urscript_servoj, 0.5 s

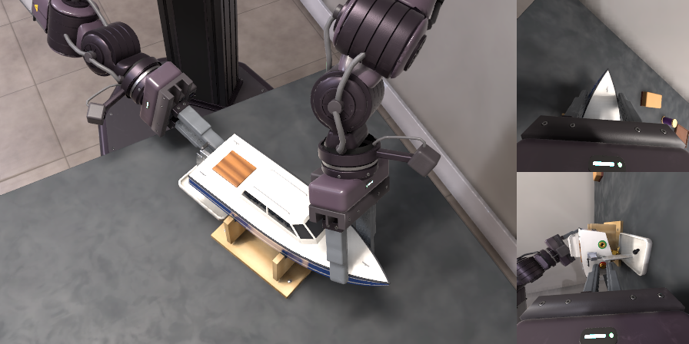R joints 25 4 -61 85 -14 -14 -69, 464 268 72, 38 89 -26, -5 -27 -96, 13. L joints 66 74 -72 90 -56 -28 -12, 585 497 99, 50 26 -82, 85 -35 40, 56. Torso joints 720. Camera 915 474 781, -51 -16 -85, -31 95 1
servoj([0.4333, 0.0765, -1.0563, 1.4790, -0.2530, -0.2461, -1.2077]) # right
rq_move(225) # right
servoj([1.1578, 1.2942, -1.2596, 1.5648, -0.9811, -0.4879, -0.2023]) # left
rq_move(125) # left
set_torso([0.720])

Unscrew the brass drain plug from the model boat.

servoj([0.2769, -0.0371, -0.8375, 1.4657, -0.3922, -0.3001, -0.6866]) # right
rq_move(255) # right
servoj([1.1572, 1.2939, -1.2602, 1.5642, -0.9783, -0.4883, -0.2040]) # left
rq_move(140) # left
